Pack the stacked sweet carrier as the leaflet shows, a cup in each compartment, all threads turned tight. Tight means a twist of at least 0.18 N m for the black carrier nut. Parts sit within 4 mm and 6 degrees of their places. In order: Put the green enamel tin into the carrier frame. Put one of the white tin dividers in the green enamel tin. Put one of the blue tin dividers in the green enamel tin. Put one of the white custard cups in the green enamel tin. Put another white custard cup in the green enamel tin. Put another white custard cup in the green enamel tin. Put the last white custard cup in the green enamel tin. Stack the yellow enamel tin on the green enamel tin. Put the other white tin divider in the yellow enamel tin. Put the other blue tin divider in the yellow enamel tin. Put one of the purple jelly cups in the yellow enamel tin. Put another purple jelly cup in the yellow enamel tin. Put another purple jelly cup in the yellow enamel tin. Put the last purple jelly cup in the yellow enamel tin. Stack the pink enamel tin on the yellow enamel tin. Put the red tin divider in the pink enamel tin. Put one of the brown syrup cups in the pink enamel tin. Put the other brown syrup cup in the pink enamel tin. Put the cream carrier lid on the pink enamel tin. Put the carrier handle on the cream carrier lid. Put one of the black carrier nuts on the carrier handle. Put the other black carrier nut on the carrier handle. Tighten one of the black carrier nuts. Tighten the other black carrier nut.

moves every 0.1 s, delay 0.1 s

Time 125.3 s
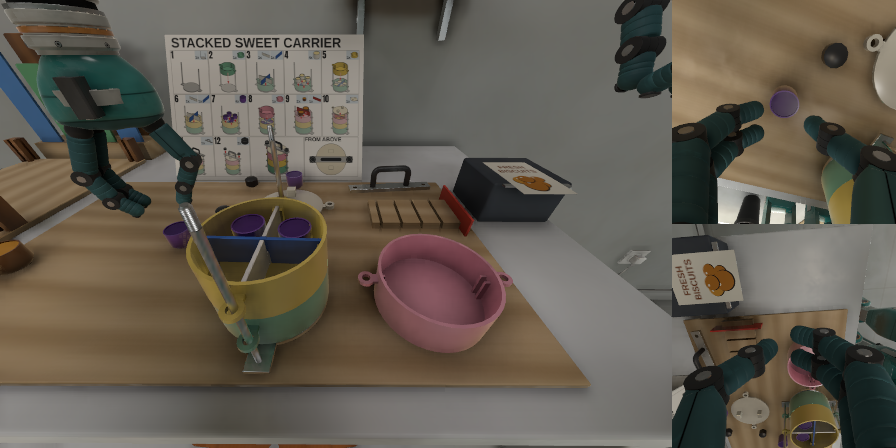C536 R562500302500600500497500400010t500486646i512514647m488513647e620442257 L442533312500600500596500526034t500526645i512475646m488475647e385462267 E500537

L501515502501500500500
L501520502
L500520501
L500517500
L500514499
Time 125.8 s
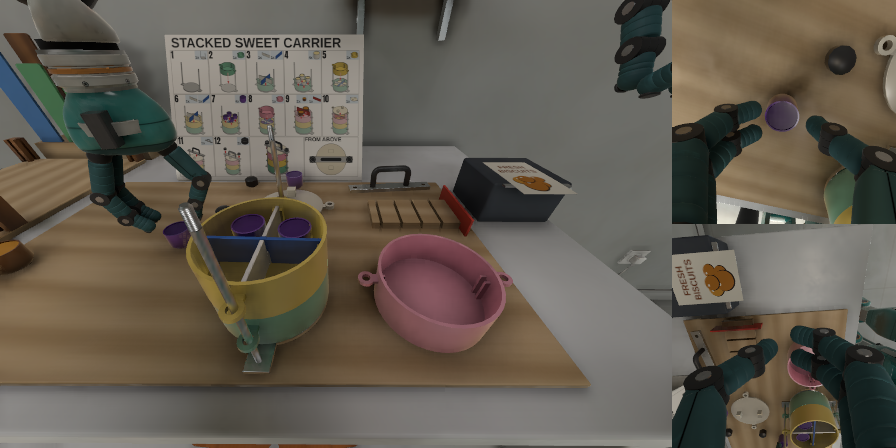C536 R562500302500600500497500400010t500486646i512514647m488513647e620442257 L443541313500600500596500526037t500528645i512473646m488473647e385466268 E500537

hold
L500502500
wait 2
Lt500496500i500504500m500505500
Li500505500
Lt500495500m500505500
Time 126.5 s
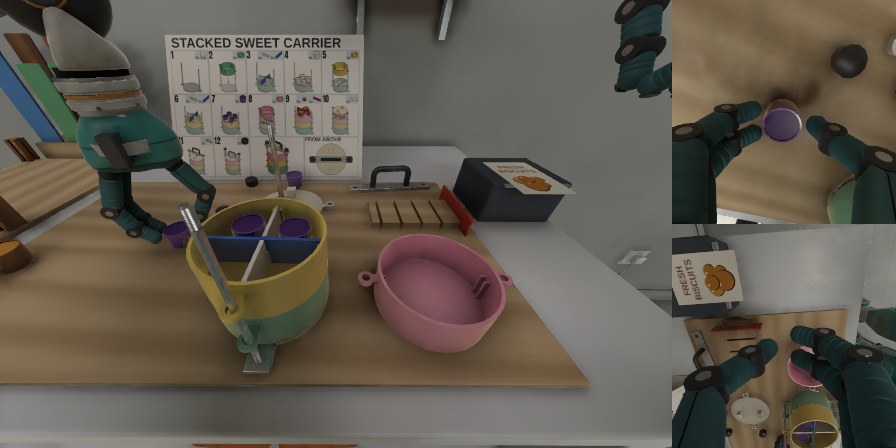C536 R562500302500600500497500400010t500486646i512514647m488513647e620442257 L443544313500600501596500526037t500527645i512473646m488474647e386468268 E500537

Lt500496500i500505500m500505500
Lt500498500i500505500m500506500
Lt500501500i500505500m500501500
Lt500497499i500501500m500503499
Lt500490497i500505498m500507497
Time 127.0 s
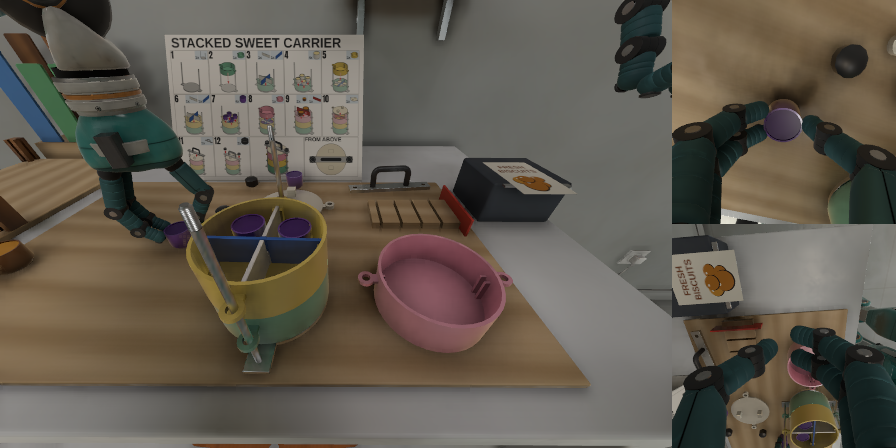C536 R562500302500600500497500400010t500486646i512514647m488513647e620442257 L443544313500600501596500526028t500525646i512480647m488478647e386468268 E500537

Lt500483495i500509497m500512496
Lt500482494i500511496m500513496
L501499500i500511496m500514496
L502490499500499500500i500512496
L506480497
